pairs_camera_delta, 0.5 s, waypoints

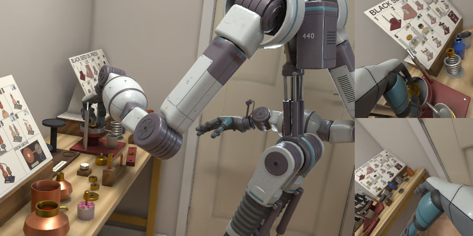R 130 64 1980, -85 42 -31, -39 -13 91, 119, tips 21 -14 152, 30 130 154, 6 130 154. L -345 28 1833, -10 96 26, 77 24 -59, 24, tips 25 -27 134, 25 -88 136, 9 -55 79. Base. Camera 634, 11 -96 -26

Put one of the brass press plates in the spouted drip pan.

R: position x=+0 y=+0 z=+0 thumb thumb_x=+0 thumb_y=+0 thumb_z=+0 index index_x=+0 index_y=+0 index_z=+0 middle middle_x=+0 middle_y=+0 middle_z=+0 | L: position x=+0 y=+4 z=+2 rotation rx=+0.4 ry=+0.0 rz=+0.3 grip=-15 thumb thumb_x=+0 thumb_y=-11 thumb_z=-3 index index_x=+2 index_y=+11 index_z=-4 middle middle_x=+0 middle_y=-1 middle_z=-1 | base forward=+0 left=+0 turn_left=+0.0
